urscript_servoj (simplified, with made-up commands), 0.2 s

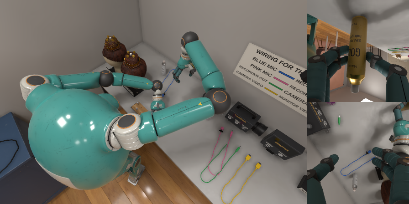R joints 86 72 -60 96 97 -99 -96, 478 -292 286, 0 0 -100, -77 64 0, 66, tips 0 -47 146, 12 35 147, -12 36 147. L joints 77 -6 -74 48 -58 77 -6, 245 -245 79, -73 -39 -56, 47 -88 1, 27, tips 0 21 145, 12 -23 147, -12 -22 147. Torso joints 479. Base. Camera -121 -422 948, 48 27 -84, 43 -90 -4
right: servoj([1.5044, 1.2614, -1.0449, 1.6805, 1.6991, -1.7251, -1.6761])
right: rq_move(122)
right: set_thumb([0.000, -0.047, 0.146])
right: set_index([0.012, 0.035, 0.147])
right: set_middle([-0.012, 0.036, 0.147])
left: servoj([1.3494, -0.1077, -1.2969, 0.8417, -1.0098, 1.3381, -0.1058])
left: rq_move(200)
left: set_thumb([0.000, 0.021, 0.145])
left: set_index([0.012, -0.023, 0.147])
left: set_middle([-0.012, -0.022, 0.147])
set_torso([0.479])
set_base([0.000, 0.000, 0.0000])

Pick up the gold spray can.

right: rq_move(159)
right: set_thumb([0.000, -0.038, 0.146])
right: set_index([0.012, 0.023, 0.147])
right: set_middle([-0.012, 0.024, 0.147])
left: rq_move(231)
left: set_thumb([0.000, -0.003, 0.135])
left: set_index([0.012, -0.002, 0.139])
left: set_middle([-0.012, -0.004, 0.140])
set_base([0.000, 0.000, 0.0001])
